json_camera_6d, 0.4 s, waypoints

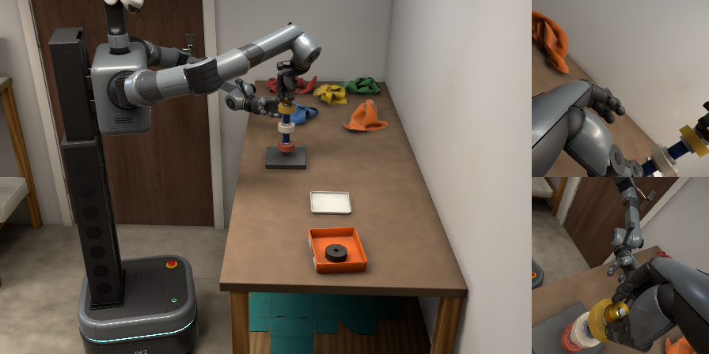R 69 -260 1923, 1 87 49, -40 -44 80, 25, tips 17 26 123, 25 67 125, 6 68 124, -13 40 61. L 35 -240 2106, 25 47 -85, -97 12 -22, 68, tips 16 -4 123, 27 -89 125, 6 -89 124, -13 -41 66. Camera 934, 0 -88 -48
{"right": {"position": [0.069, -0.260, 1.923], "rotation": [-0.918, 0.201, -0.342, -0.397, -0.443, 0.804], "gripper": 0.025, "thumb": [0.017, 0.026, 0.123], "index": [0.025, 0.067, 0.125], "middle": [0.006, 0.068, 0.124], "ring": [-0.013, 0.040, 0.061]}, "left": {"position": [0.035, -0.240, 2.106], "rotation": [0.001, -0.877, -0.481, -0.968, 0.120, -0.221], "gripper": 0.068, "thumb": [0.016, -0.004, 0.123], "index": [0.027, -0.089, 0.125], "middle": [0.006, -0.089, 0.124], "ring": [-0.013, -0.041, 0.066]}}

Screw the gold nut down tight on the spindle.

{"right": {"position": [0.069, -0.260, 1.923], "rotation": [-0.945, -0.147, 0.293, 0.328, -0.459, 0.825], "gripper": 0.009, "thumb": [0.020, 0.051, 0.115], "index": [0.024, 0.053, 0.121], "middle": [0.006, 0.056, 0.120], "ring": [-0.013, 0.041, 0.057]}, "left": {"position": [0.035, -0.240, 2.106], "rotation": [0.001, -0.877, -0.481, -0.968, 0.121, -0.222], "gripper": 0.067, "thumb": [0.017, -0.005, 0.123], "index": [0.028, -0.089, 0.124], "middle": [0.006, -0.089, 0.124], "ring": [-0.013, -0.041, 0.067]}}
